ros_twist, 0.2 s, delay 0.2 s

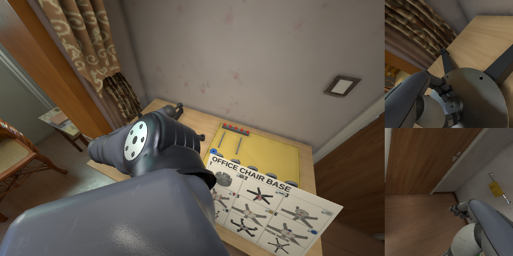R 463 -310 498, 0 0 -100, 100 0 0, 96, tips 15 -12 123, 21 106 124, 4 106 125, -13 107 122, -28 104 102. L 79 694 81, -3 -1 -100, 54 -84 -1, 25, tips 16 -25 124, 25 -66 126, 7 -65 125, -10 -43 56, -22 -42 51. Base. Head 72 48. Camera 75 77 736, 21 63 -74, 95 -32 0

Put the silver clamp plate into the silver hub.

right_twist: {linear: {x: 0.000, y: 0.000, z: 0.000}, angular: {x: 0.00, y: 0.00, z: 0.00}}
right_gripper: {position: 0.096}
right_thumb: {thumb_x: 0.000, thumb_y: 0.000, thumb_z: 0.000}
right_index: {index_x: 0.000, index_y: 0.000, index_z: 0.000}
right_middle: {middle_x: 0.000, middle_y: 0.000, middle_z: 0.000}
right_ring: {ring_x: 0.000, ring_y: 0.000, ring_z: 0.000}
right_little: {little_x: 0.000, little_y: 0.000, little_z: 0.000}
left_twist: {linear: {x: 0.001, y: 0.000, z: -0.021}, angular: {x: 0.00, y: 0.00, z: 0.00}}
left_gripper: {position: 0.011}
left_thumb: {thumb_x: 0.000, thumb_y: 0.000, thumb_z: 0.000}
left_index: {index_x: 0.000, index_y: 0.000, index_z: 0.000}
left_middle: {middle_x: 0.000, middle_y: 0.000, middle_z: 0.000}
left_ring: {ring_x: 0.000, ring_y: 0.000, ring_z: 0.000}
left_little: {little_x: 0.000, little_y: 0.000, little_z: 0.000}
cmd_vel: {linear: {x: 0.000, y: 0.000}, angular: {z: 0.00}}
head: {pan: 0.00, tilt: 0.00}
